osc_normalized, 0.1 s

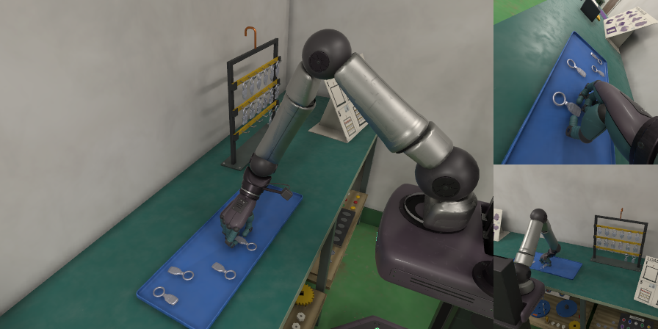R 508 97 780, 6 -1 -100, 20 98 0, 15, tips 17 26 107, 18 68 107, 6 43 74, -10 40 66, -22 40 59. Base. Camera 148 719 1496, 40 -74 -54, -89 -46 -1

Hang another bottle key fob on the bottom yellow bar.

[0.000, 0.000, 0.000, 0.000, 0.000, 0.000, 0.68, 0.000, 0.000, 0.000, 0.000, 0.000, 0.000, 0.000, 0.000, 0.000, 0.000, 0.000, 0.000, 0.000, 0.000, 0.000, 0.000, 0.000, 0.000]
